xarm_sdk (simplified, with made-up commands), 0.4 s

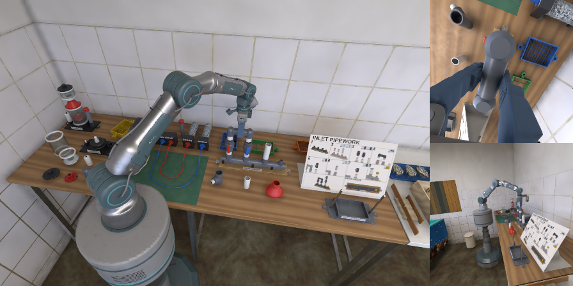R 395 -582 244, 0 1 -100, 94 -34 0, 33. Base. Camera -513 -248 1031, 72 -15 -68, -20 -98 1
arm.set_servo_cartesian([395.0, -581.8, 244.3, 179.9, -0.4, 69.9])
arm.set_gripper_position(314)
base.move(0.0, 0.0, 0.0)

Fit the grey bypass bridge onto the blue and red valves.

arm.set_servo_cartesian([394.5, -580.6, 222.2, 179.2, -0.4, 69.4])
arm.set_gripper_position(11)
base.move(0.0, 0.2, 0.0)
